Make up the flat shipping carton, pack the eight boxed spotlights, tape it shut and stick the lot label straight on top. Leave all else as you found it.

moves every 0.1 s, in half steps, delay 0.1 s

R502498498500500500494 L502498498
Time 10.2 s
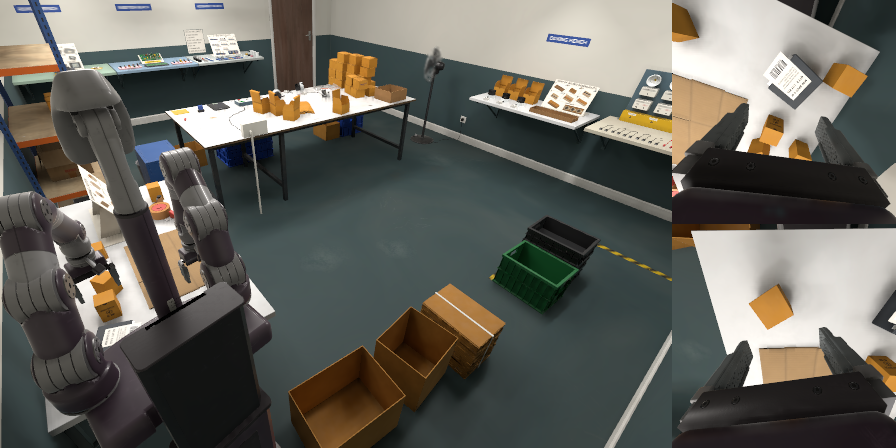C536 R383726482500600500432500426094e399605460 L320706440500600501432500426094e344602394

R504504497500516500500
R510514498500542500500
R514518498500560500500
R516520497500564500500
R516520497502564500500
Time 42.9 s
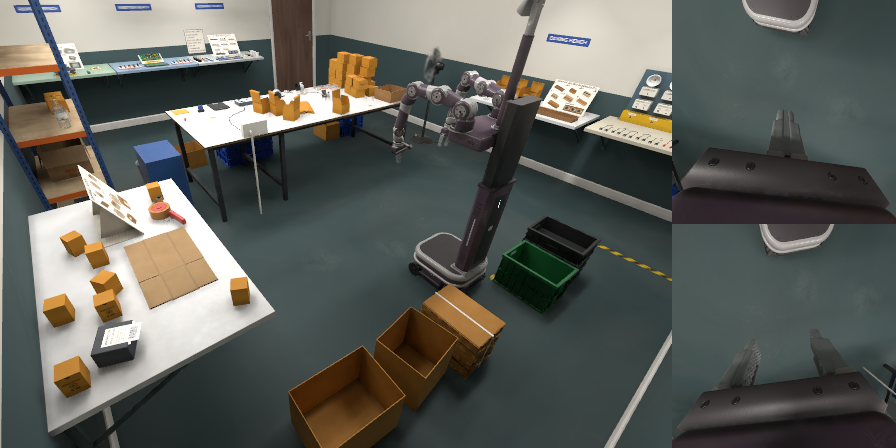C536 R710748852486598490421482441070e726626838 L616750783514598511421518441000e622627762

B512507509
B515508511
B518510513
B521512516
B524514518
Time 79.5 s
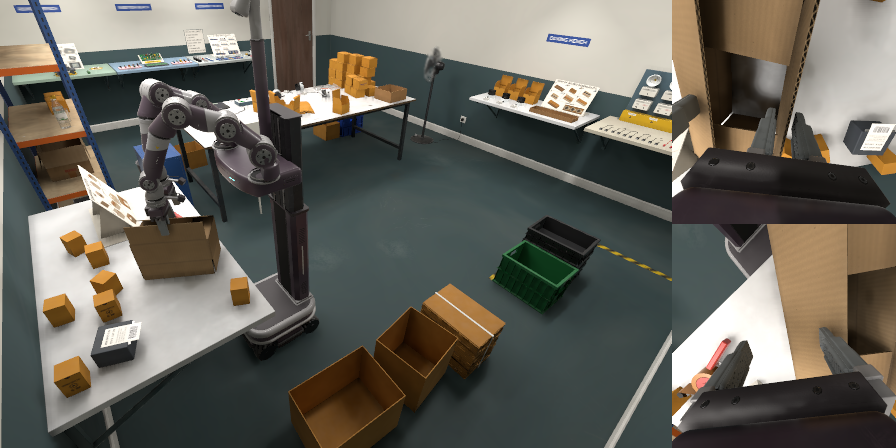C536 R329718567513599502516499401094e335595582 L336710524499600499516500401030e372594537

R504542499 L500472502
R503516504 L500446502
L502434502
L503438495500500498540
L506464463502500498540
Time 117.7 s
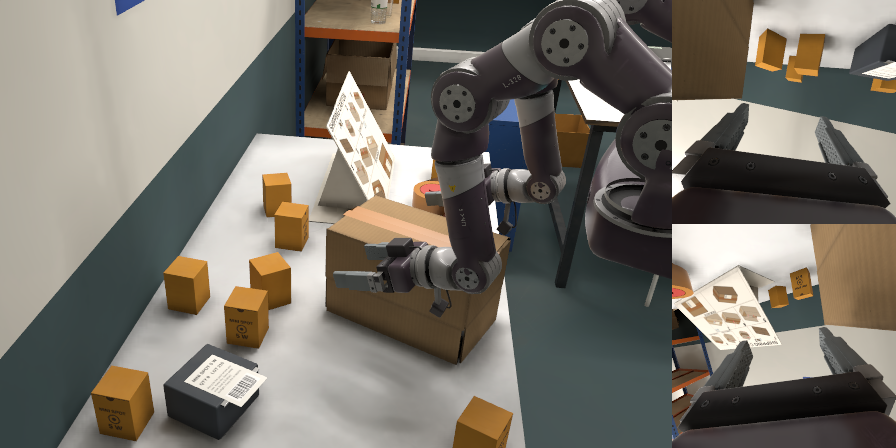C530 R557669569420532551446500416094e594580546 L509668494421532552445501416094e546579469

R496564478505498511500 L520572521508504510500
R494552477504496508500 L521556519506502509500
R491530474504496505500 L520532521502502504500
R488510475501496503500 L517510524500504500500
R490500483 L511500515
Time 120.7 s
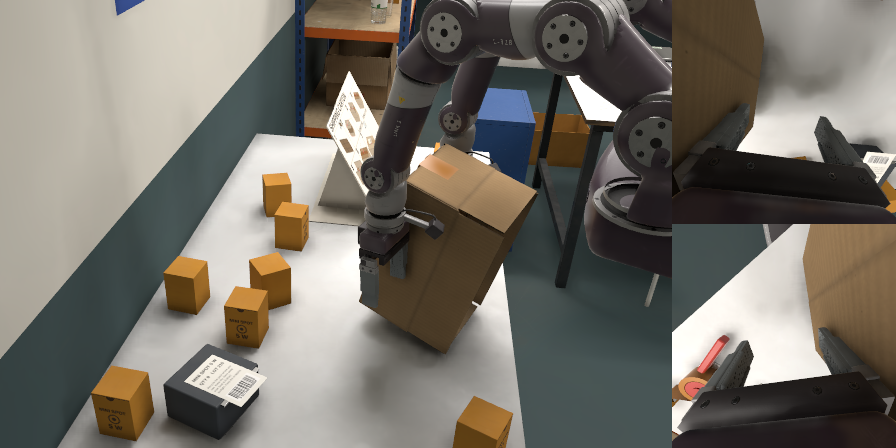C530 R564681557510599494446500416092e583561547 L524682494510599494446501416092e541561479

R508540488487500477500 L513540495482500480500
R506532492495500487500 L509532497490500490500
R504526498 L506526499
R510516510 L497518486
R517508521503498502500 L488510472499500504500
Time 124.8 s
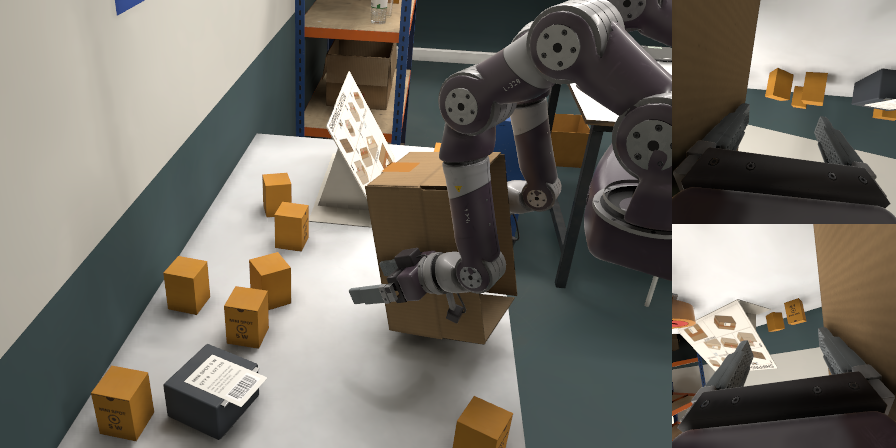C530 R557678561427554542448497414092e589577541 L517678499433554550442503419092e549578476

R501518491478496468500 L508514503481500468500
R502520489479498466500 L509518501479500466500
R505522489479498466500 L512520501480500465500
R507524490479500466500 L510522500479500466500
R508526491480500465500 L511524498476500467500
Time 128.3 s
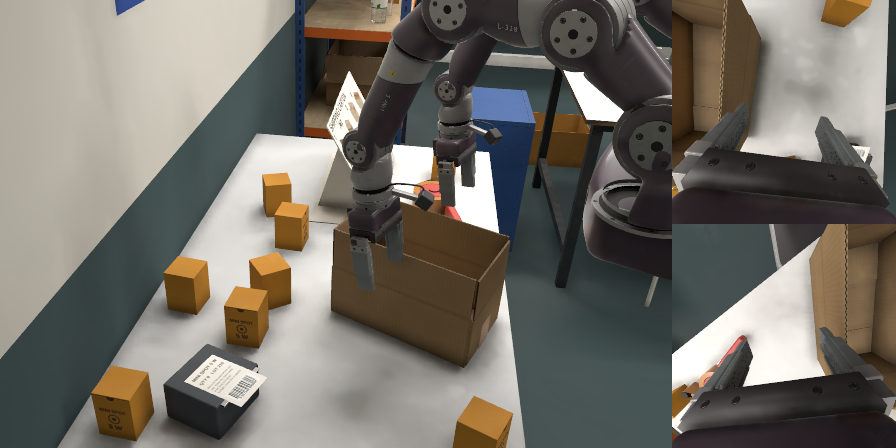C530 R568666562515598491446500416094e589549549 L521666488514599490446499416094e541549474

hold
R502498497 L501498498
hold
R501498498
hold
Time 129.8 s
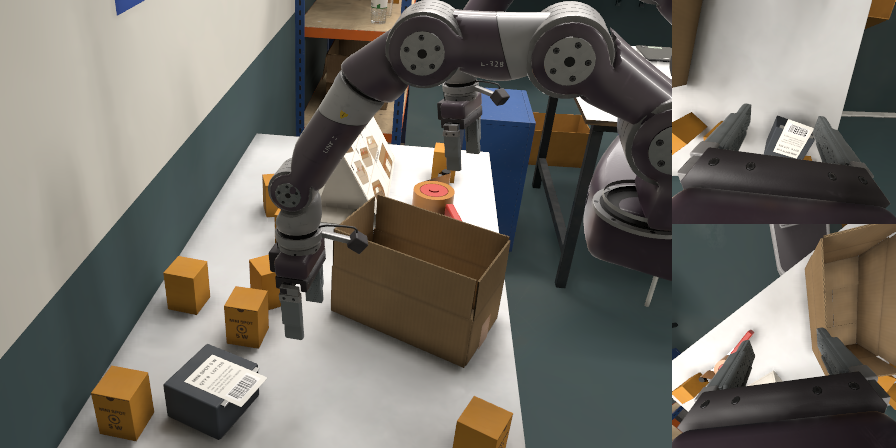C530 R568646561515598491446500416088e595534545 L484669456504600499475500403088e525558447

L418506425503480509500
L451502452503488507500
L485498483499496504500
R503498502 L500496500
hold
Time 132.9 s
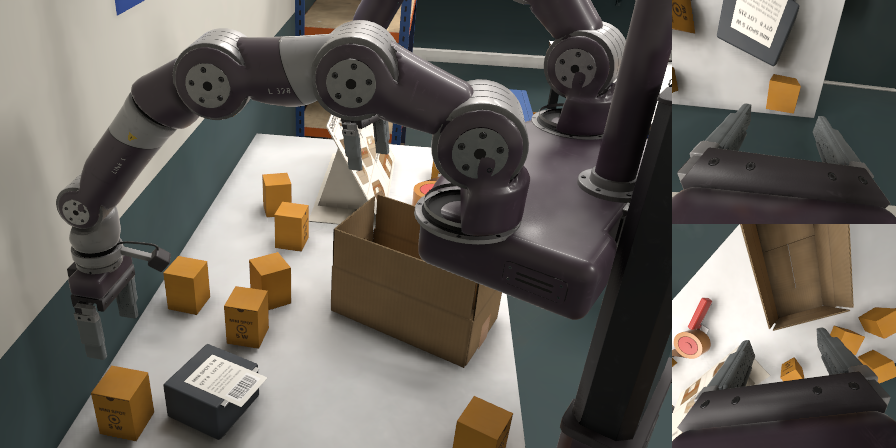C530 R520646558514599490440500420088e545534540 L416669449499600500477500403088e465565441

hold
L502498501
hold
hold
hold
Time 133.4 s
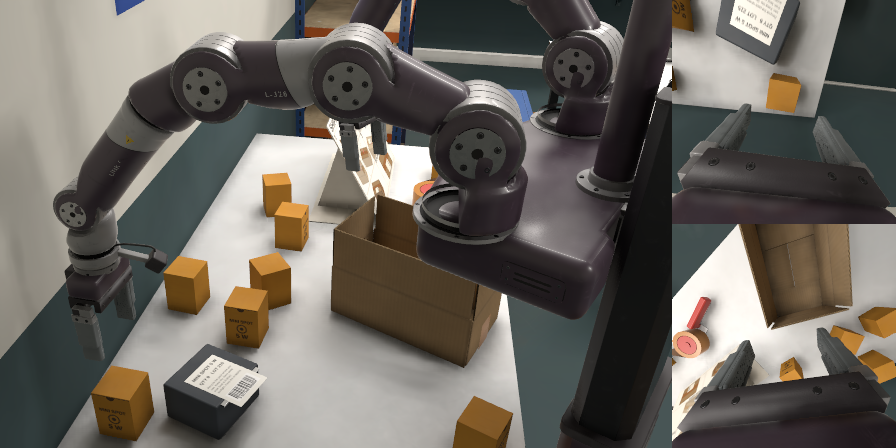C530 R519646558514598490440500420088e545534540 L415670449500600500477500403088e465565441

R502502501 L502502501
R500516500e499518502 L500516500e499520502
R501532498e497536501 L503530499e500536500
R503544499e497546501 L504542501e500546500
R504546501e498548503 L503544499e499550502
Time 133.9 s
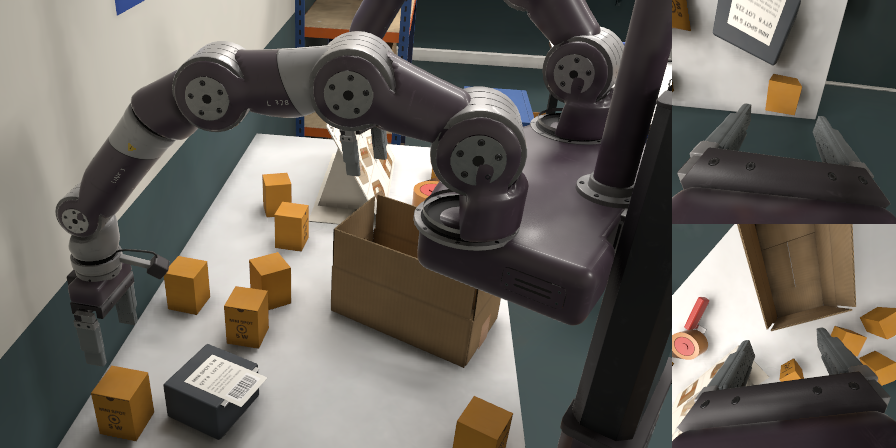C530 R519651558514598490440500420088e544540541 L416675449500600500477500403088e465571441

R504542501e499546502 L503542499e499548502
R503532499e501540498 L503532499e500538500
R503516499e501524498 L503514499
R503502499
hold
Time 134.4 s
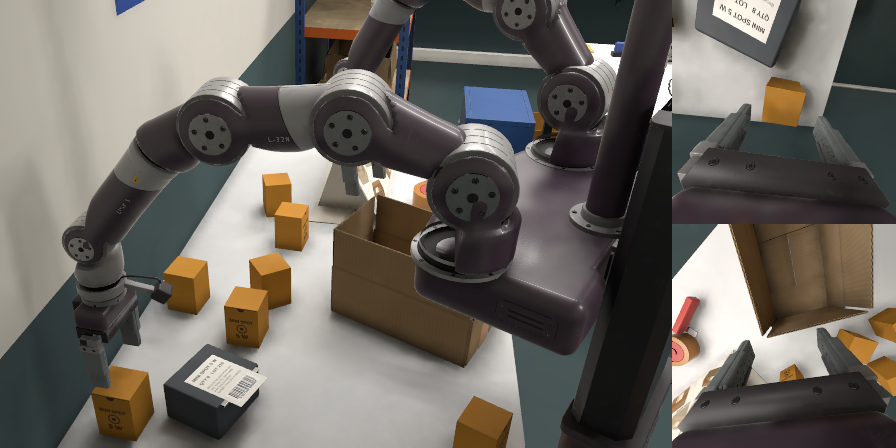C530 R519660558514598490440500420088e545548540 L416684449500600500477500403088e465578441

hold
hold
L497536505
L495570507500502500500
L498580503
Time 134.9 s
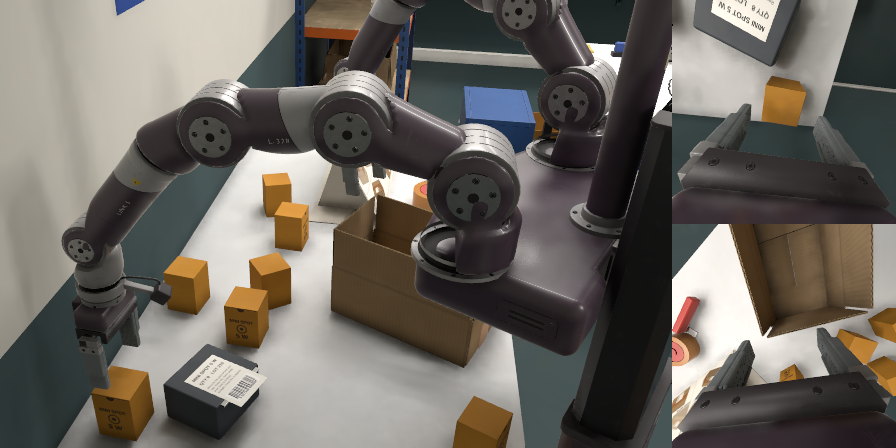C530 R519660558514598490440500420088e545548540 L415689450500600500477500403088e464586441

L499566502
L503540499
hold
hold
L503496502500500500488
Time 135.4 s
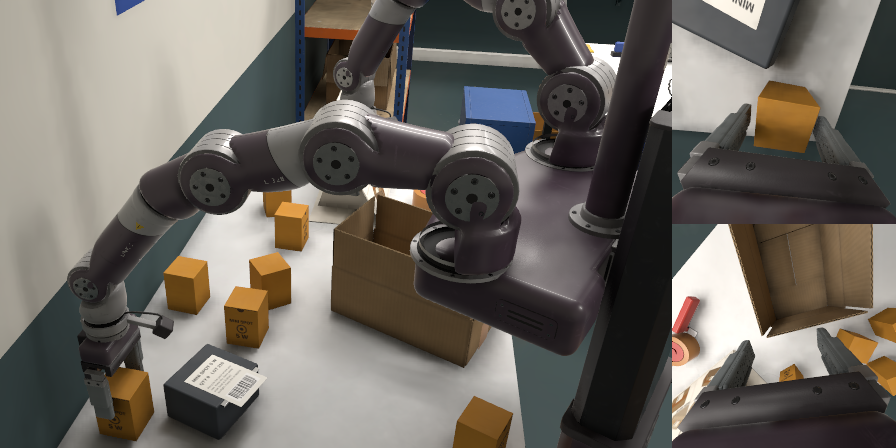C530 R519660558514598490440500420088e545548540 L414701450500600500476500403088e464596441

L502498501
hold
L503498499
L503498499499500502482
hold
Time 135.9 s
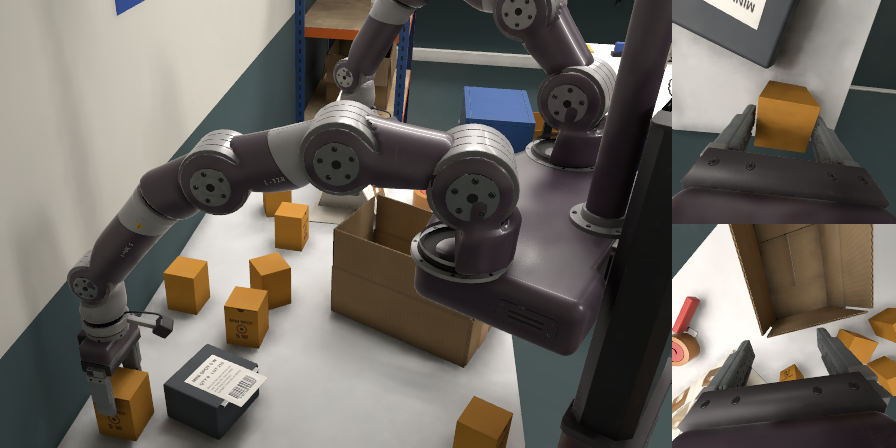C530 R519660558514598490440500420088e545548540 L414701450501600500476500403076e464596441

L504500501500500500500
hold
L503500499500500500492
hold
L504492501
L510456507500504500500
L515416513500510500500
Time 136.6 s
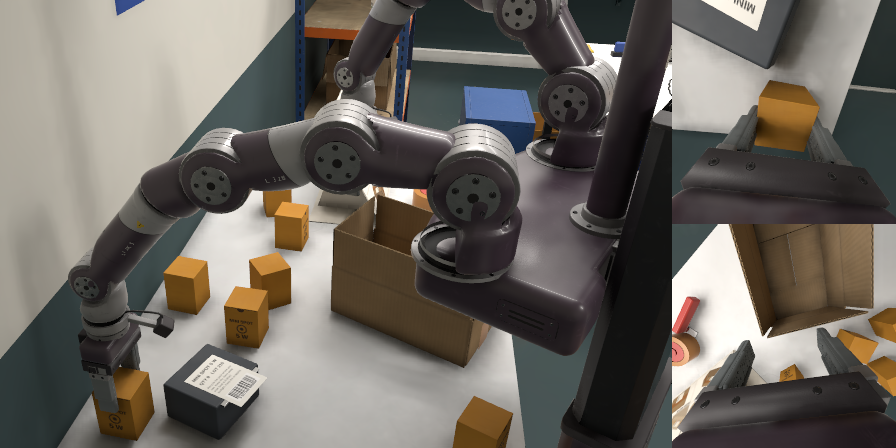C530 R519660558514598490440500420088e545548540 L415701450500600500476500403064e464595442

L528396516500512500500
L541398521500512500500
L555408523501512498500
L566418521499512497500
L574424519499512497500
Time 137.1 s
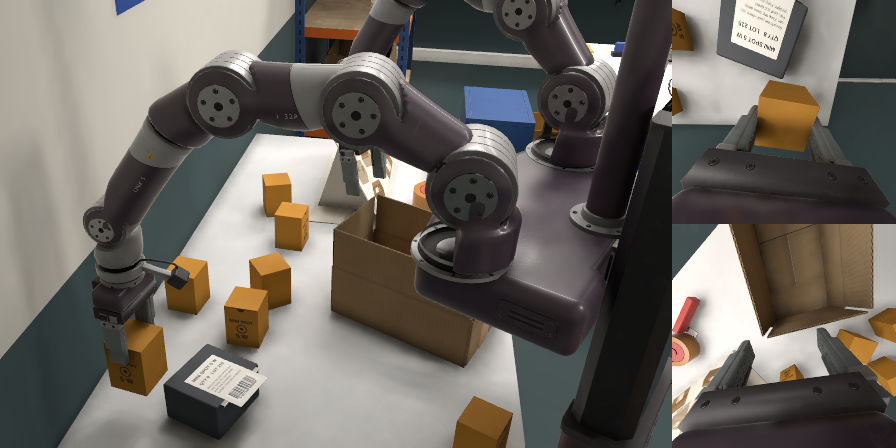C530 R519660558514598490440500420088e545548540 L423677455499600500467500406064e469568444

L582430518499512497500
L586438515499512497500
L590440513501512498500
L591438511501512498500
L591438509499512497500
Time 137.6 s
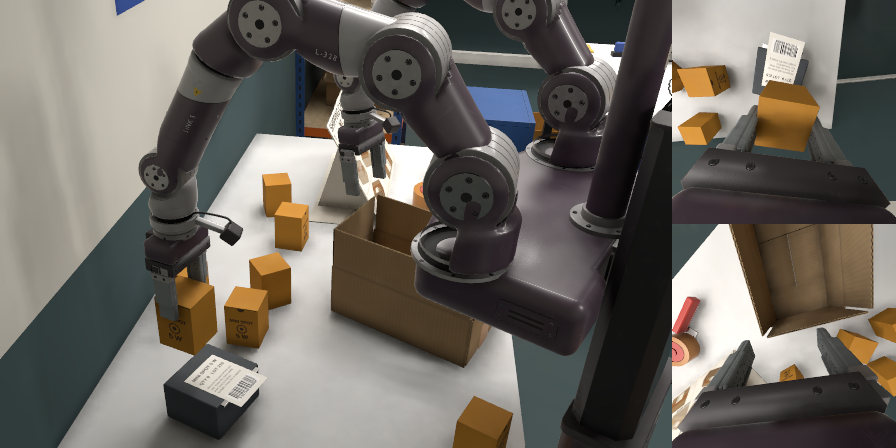C530 R519660558514598490440500420088e545548540 L444660459499600500456500410064e483546447

L588436506499514497500
L580440506498512499500
L551462503
L519486501501502498500
L503496499501502498500
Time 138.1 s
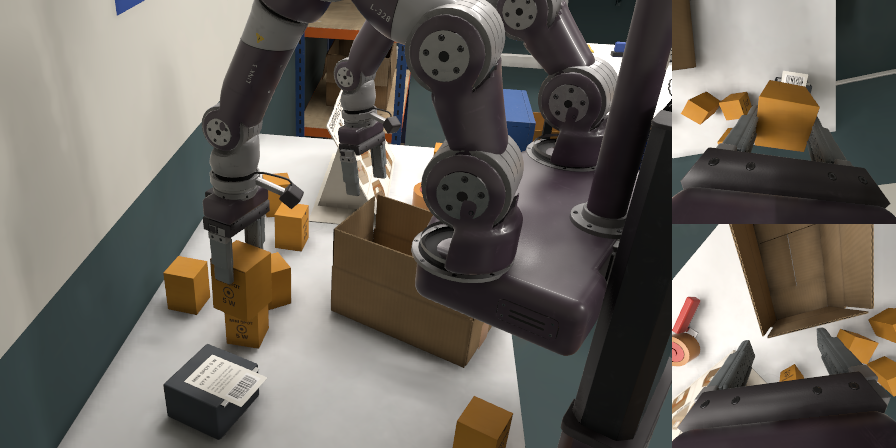C530 R519660558514598490440500420088e545548540 L465646461499600500448499415064e500530446

hold
R499504504502496501500
R491526538502476508500
R483550575501456513500
R479566592503446517500
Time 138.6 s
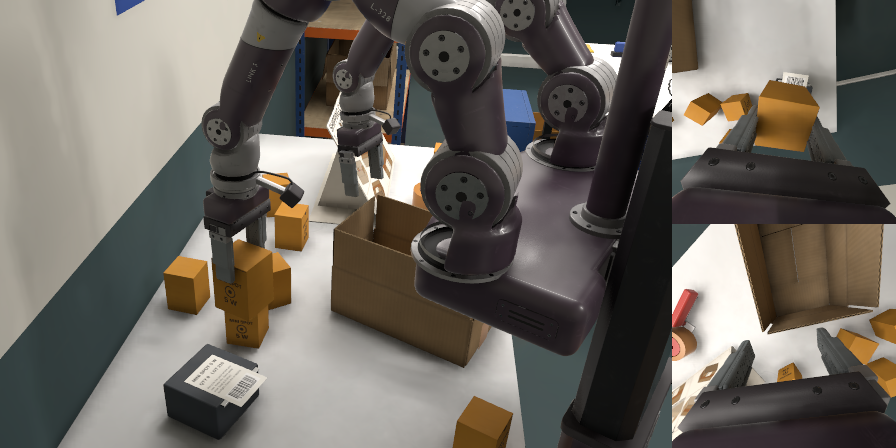C530 R518662562513599491447499415088e544550542 L465646461500600500447500415064e500530446

R483572592506444516500
R488578589509442516500
R491574576509446516500
R498546545508468510500
R502514516505488503500
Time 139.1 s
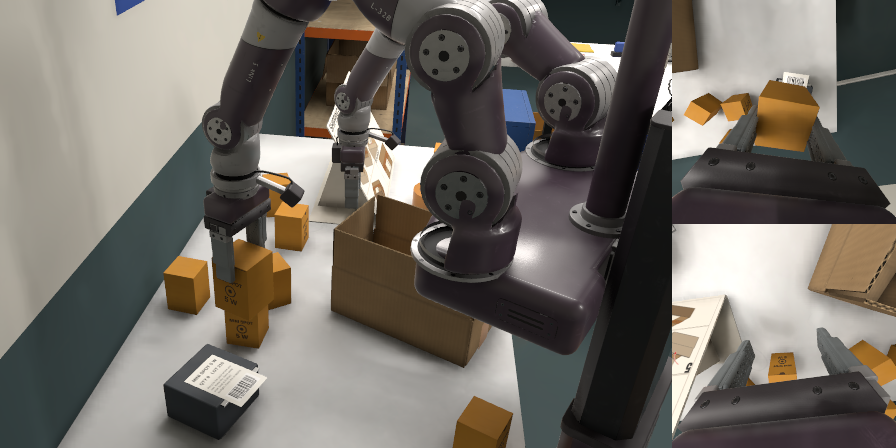C530 R513682585502600498495498400088e543570556 L465646461500600500447500415064e500530446

hold
R501498498502500501500
hold
B500500501
B499500508
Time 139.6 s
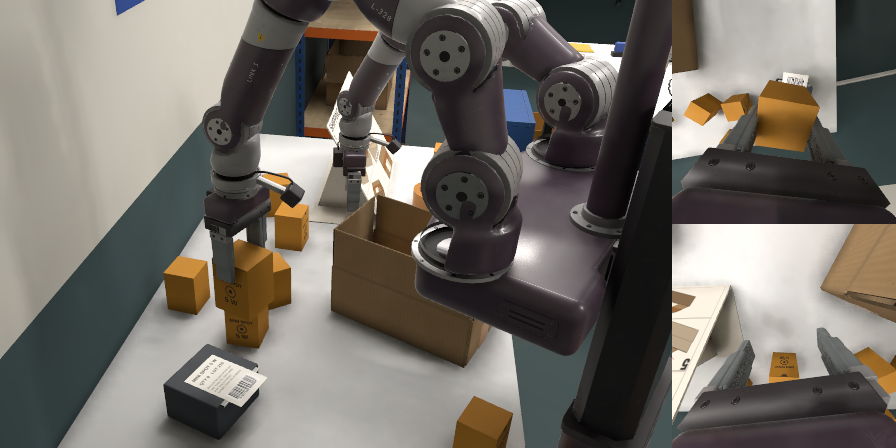C530 R513684587500600500500500400088e544572557 L465646461500600500447500415064e500530446

B497500521
B495500536
B493499549
B492499559
B491499566
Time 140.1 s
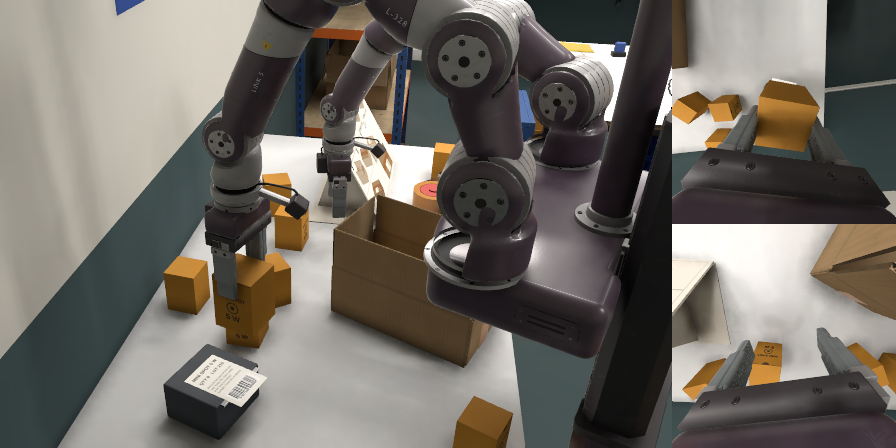C530 R502684579500600500511500401088e535572551 L467646448500600500456500410064e504530437

B490499571
B490499571
B490500568
B491500562
B492499552
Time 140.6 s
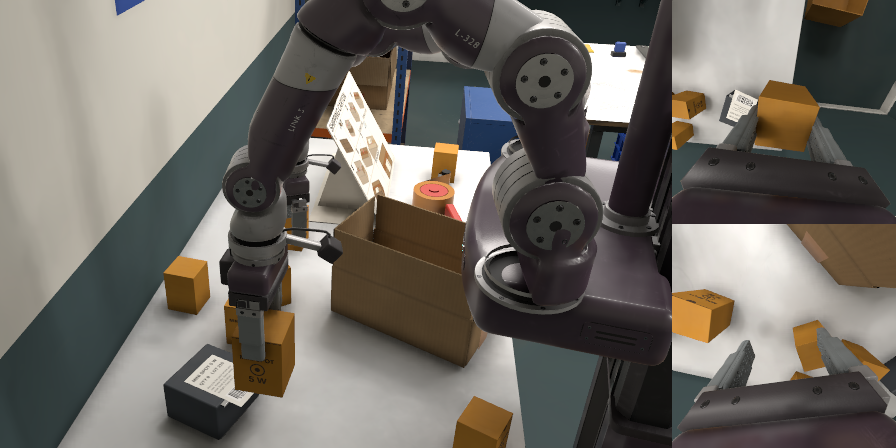C530 R478684552500600500536500407088e518572534 L477646417500600500481500402064e516530415

L502498501 B494499539
B497500525
B499500511
hold
hold
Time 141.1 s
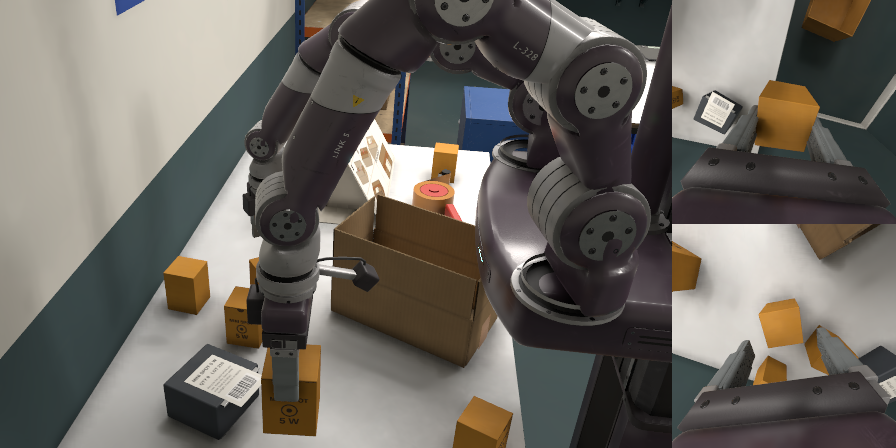C530 R469684536500600500547500412088e510573524 L486646402500600500494500400064e524531406

hold
R503496499
hold
hold
hold
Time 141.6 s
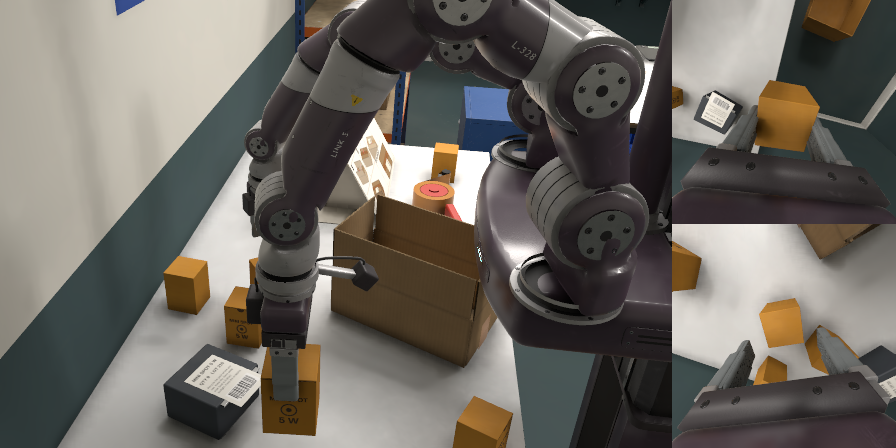C530 R469684537500600500547500412088e511572524 L486646403500600500493500400064e524530406

R502534501
R501570503500502500500
R503580502
R503566499499500502488
R503538499
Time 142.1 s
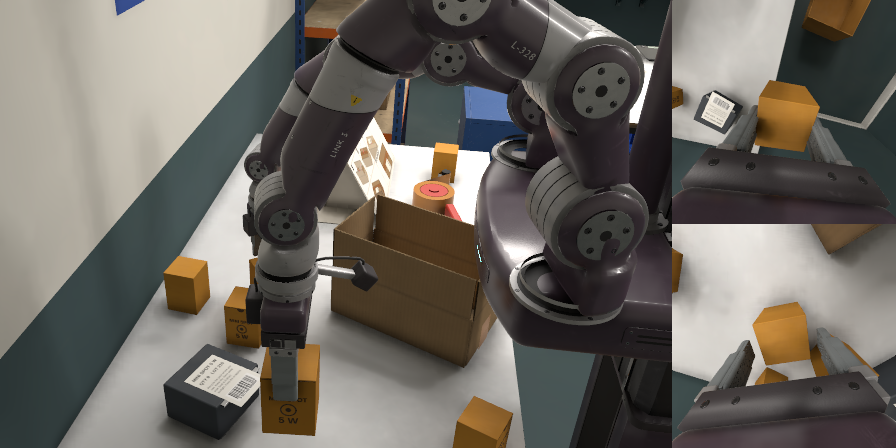C530 R469697537501600500547500412088e509583525 L486646403500600500493500400064e524530406

hold
hold
R503498499502500501482
hold
hold
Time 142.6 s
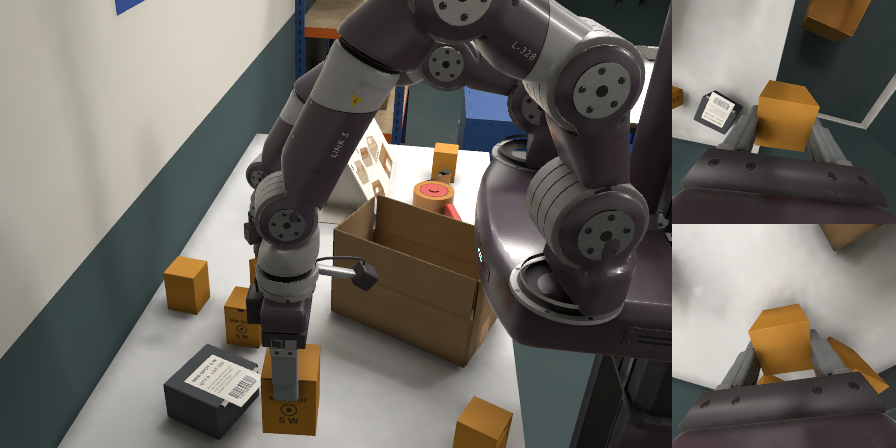C530 R469701537500600500547500412065e509587525 L486646403500600500493500400064e524530406

hold
R503500499500500500492
hold
R504492501500504500500 L504496508
R513454509500520500500 L514498546500508500500
R524410521500536500500 L526498586500514500500
R537392530500542500500 L532496606500518500500
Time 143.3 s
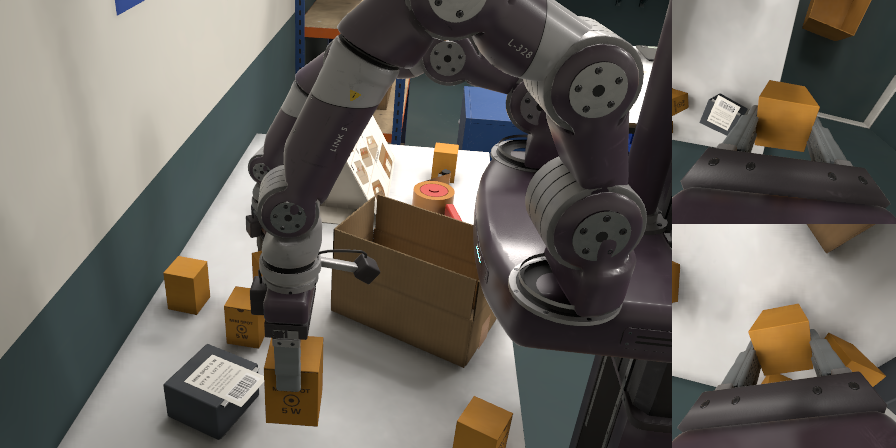C530 R471694538499600500537500407065e509583525 L487646409500600500490500401064e525530408

R547392534498544499500 L532496609502518501500
R551398539498546499500 L530498608503518499500
R557404541499546497500 L529498607503518499500
R561408542501544498500 L527498606503518499500
R567410541501544498500 L530500608503518499500
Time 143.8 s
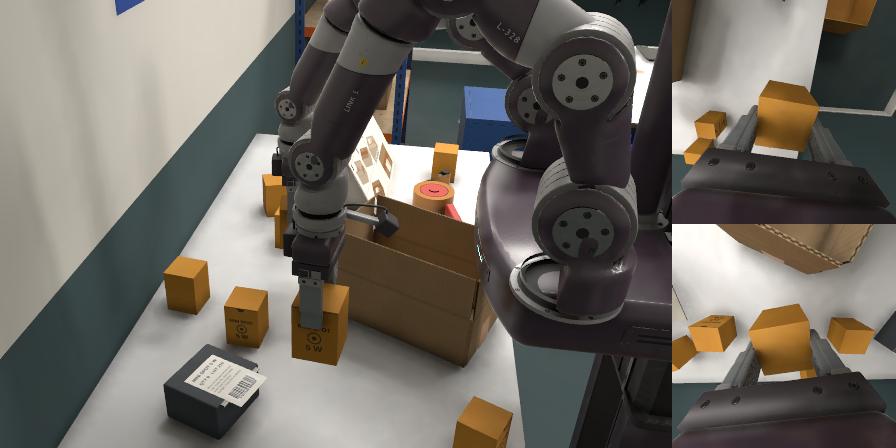C530 R486665550499600500492500400065e523552531 L496646442500600499472499404064e530530427

R573414538499544497500 L530500608503518499500
R580416535498546499500 L529498610502518501500
R586424530500546500500 L529498607502518501500
R585432524501542498500 L529498607503518499500
R557456512501526498500 L528498608503518499500
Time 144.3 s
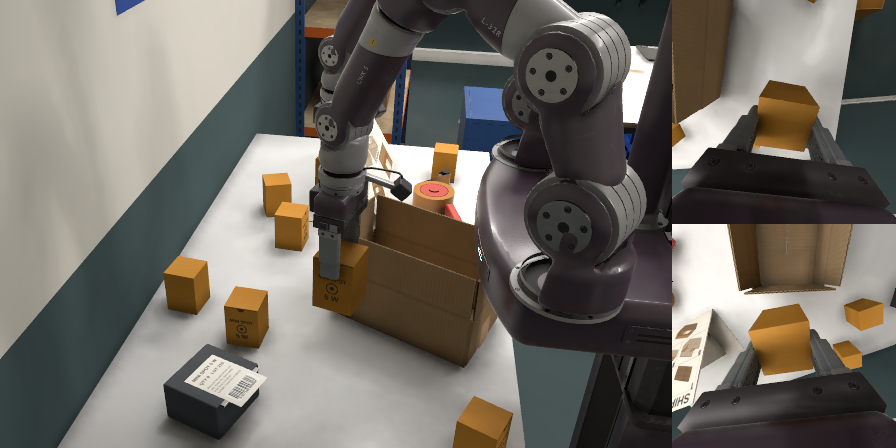C530 R505647558499600500456499410065e538536533 L503647469499600499457499409064e533532440

L526498600503516499500
L516498562503510499500
L506498523
hold
hold
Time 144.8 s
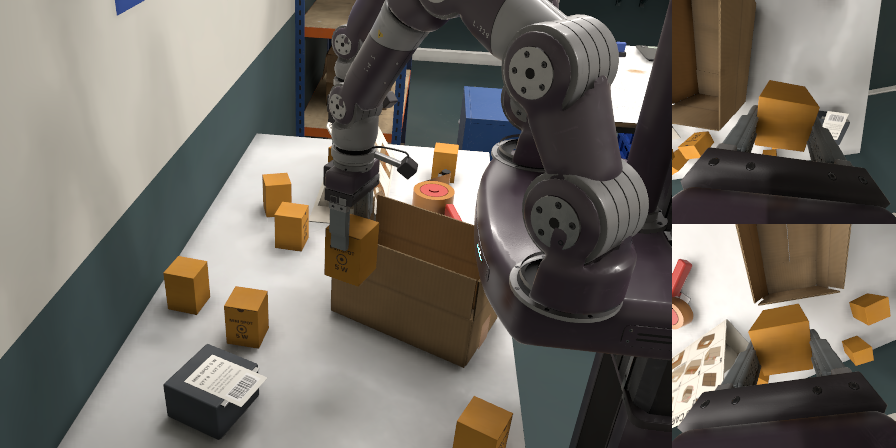C530 R509644559500600500449500414065e544532532 L507647486500600500449500414064e536536451

R504494498500502500500
hold
L501498498
hold
hold
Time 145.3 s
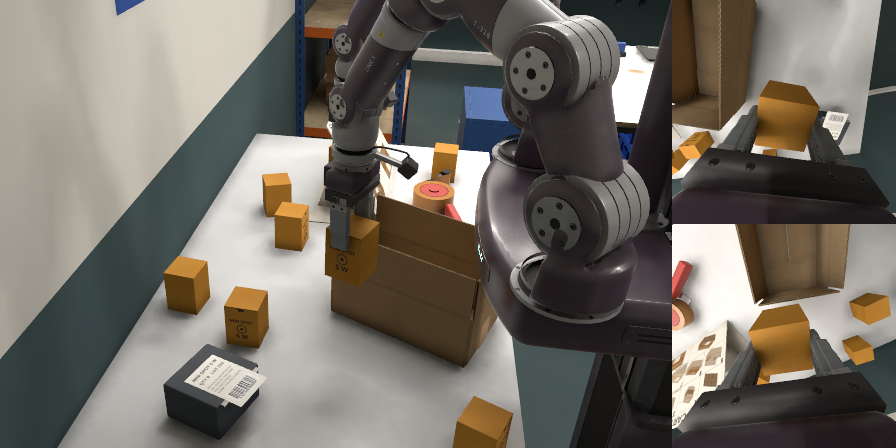C530 R510643559500600500449500414065e544532532 L507647486500600500449500414064e536536451

hold
hold
hold
B497499500
B488494498
B476489496
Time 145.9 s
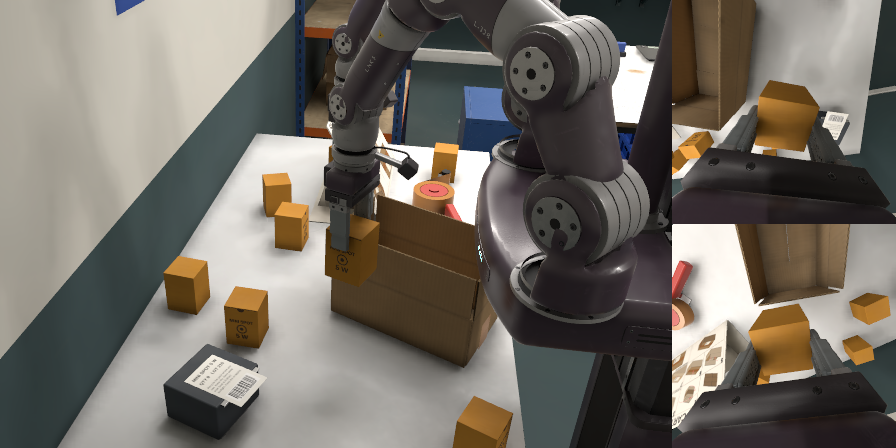C530 R510643559500600500449500414065e544532532 L507647486500600500449500414064e536536451

B464483494
B455479492
L509494501 B448476491
B445475490
B446475490
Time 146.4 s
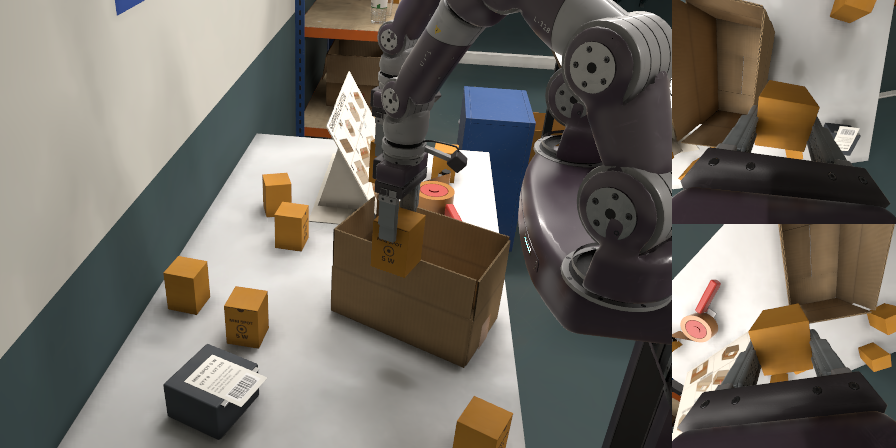C530 R535643567500600500447500416065e568531540 L531646494500600500447500415064e558536458

B449476491
B455479492
B464483494
B476489496
B489495498
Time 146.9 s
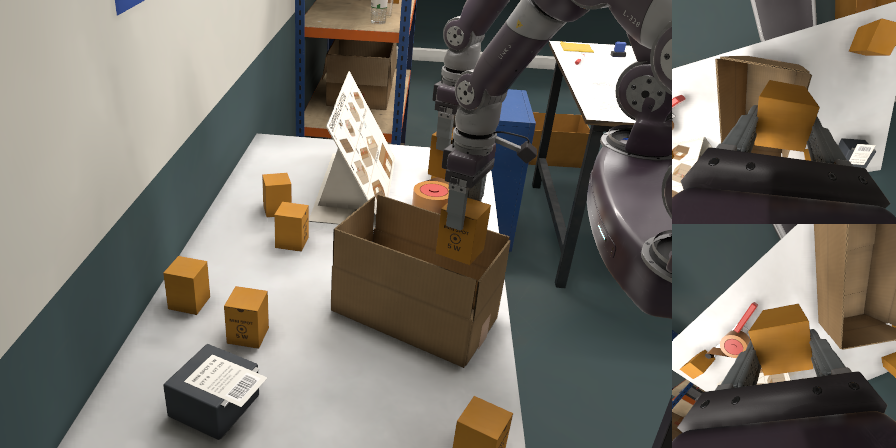C530 R566643577500600500444500417065e597532548 L559646504499600500444500417064e585536467

hold
hold
hold
hold
hold
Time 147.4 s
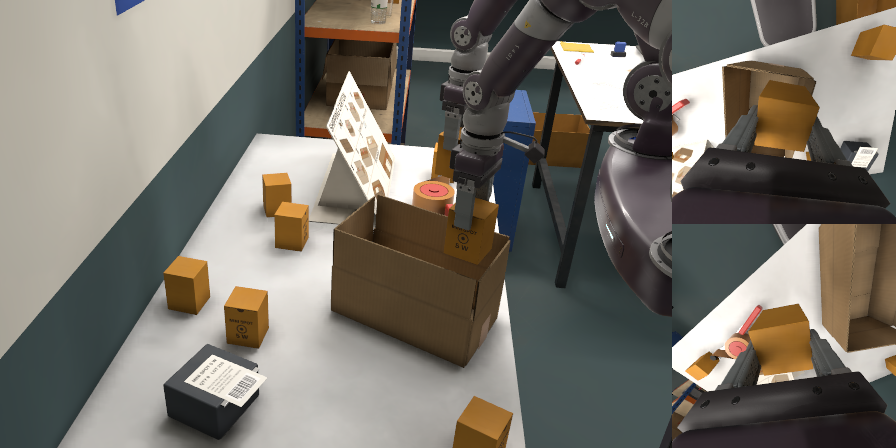C530 R567644577500600500444500417065e600532549 L561647504500600500444500417064e587536468

hold
hold
hold
hold
L499540502
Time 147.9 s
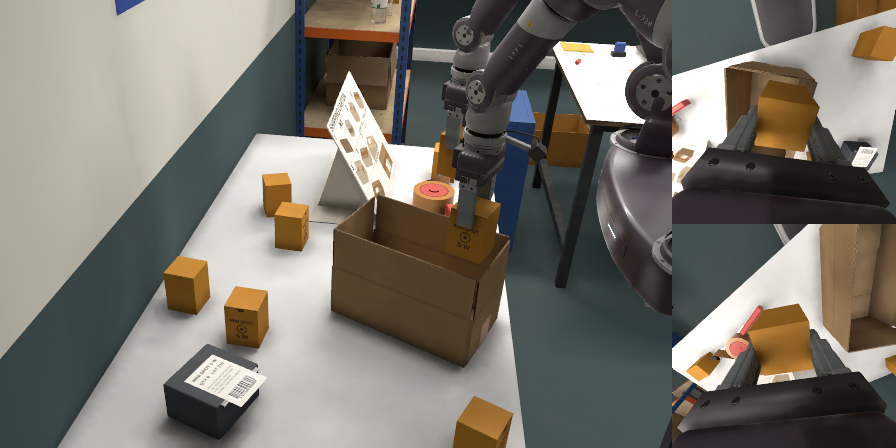C530 R568643578500600500444500417065e601532549 L561647505500600500444500417064e588536468

L497584505
L495600504
L498602499
L502600497
L503598495
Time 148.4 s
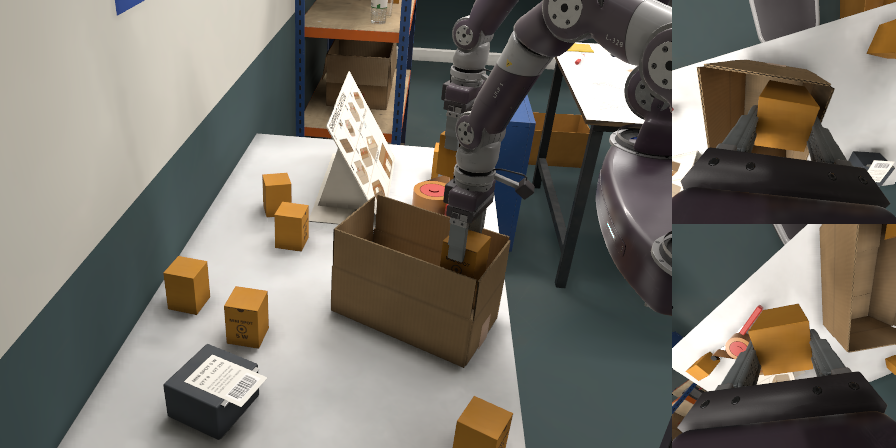C530 R568643578500600500444500417065e601532549 L560667506500600499444500417064e581551476

L508586491
L515574489
L513566492
L507564493
L503546495
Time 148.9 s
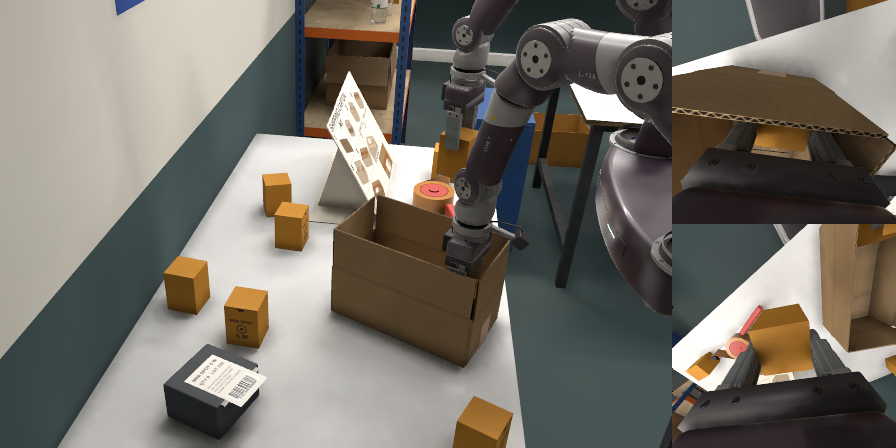C530 R568643578500600500444500417065e601532549 L562693505500600500444500417064e577573483

L502526497502500501510
L502510497502500501507
hold
hold
hold
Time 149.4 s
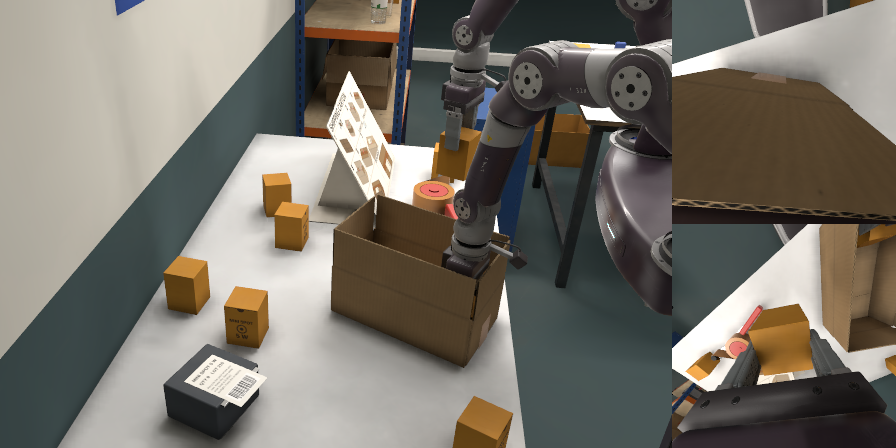C530 R568643578500600500444500417065e601532549 L562698505500600500444500417071e577576484

hold
L501490498
L501454498
L501416498
L502400497
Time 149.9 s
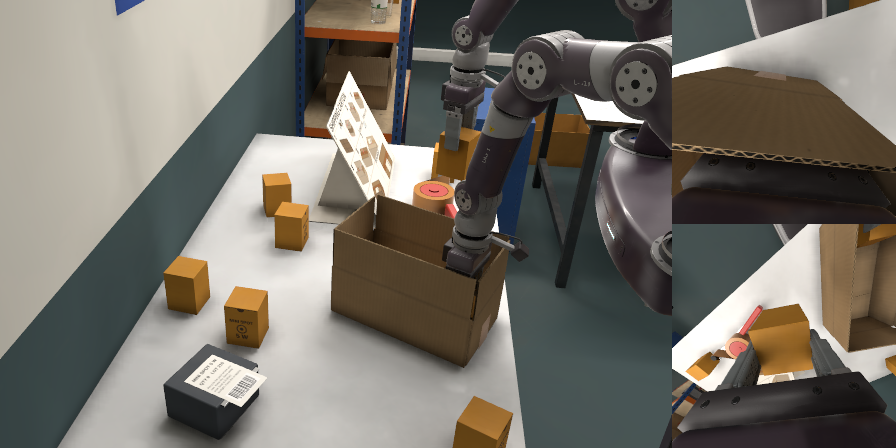C530 R568643578500600500444500417065e601532549 L562689505499600501444500417071e578567482

L502398497498500499516
L501398496
L498402489
L488416458
R502496489 L476434425
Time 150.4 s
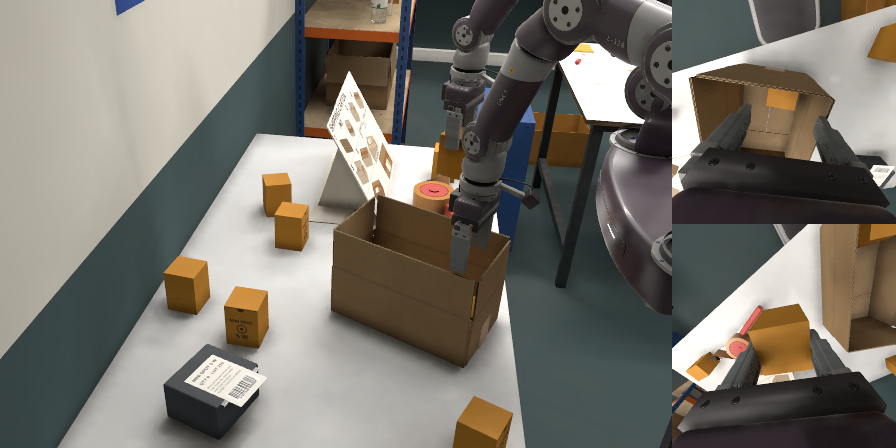C530 R568643578500600500444500417065e601532549 L562665503499600501444500417087e582550475

R502494451503500499500 L469454406
R503494407505500496500 L468466398
R505492387505500496500 L468472394
R506492385504500498500 L467474395
R506496385502498497500 L466476394
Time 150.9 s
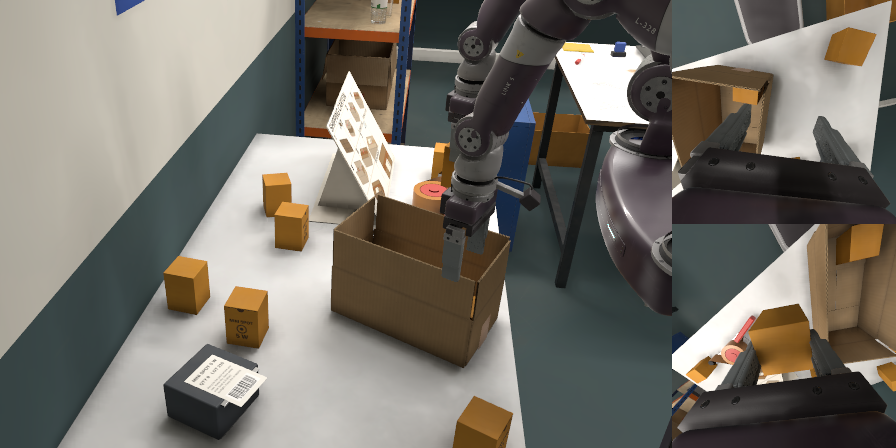C530 R568643559502600504443505418065e601528539 L553655477500600501444501417087e580537458

R506500388502498497500 L466476394
R508504389502500497500 L466476397
R507508386503500495500 L464476396500500500500
R506514385503500495500 L466474394
R506516395502500497500 L468476401
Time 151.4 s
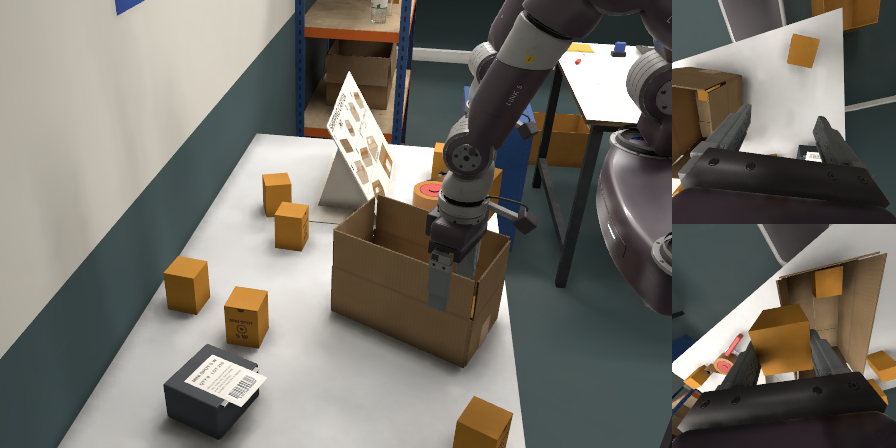C530 R569644529506599509444511418065e600526522 L543648450500600502444502417087e576531440

R505510436 L481484439
hold
hold
R504498505500500500500
L503498499
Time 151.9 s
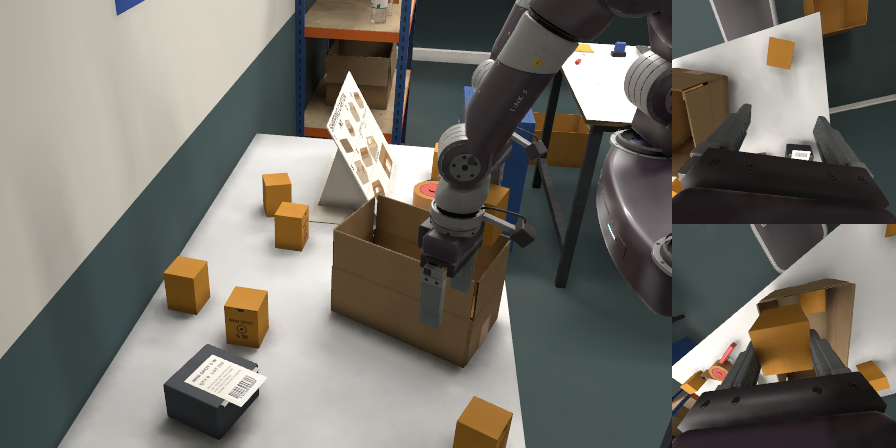C530 R570646518507599510444512418065e598528514 L539646439500600501444501417087e576530432

hold
hold
hold
R502534501
R502572501
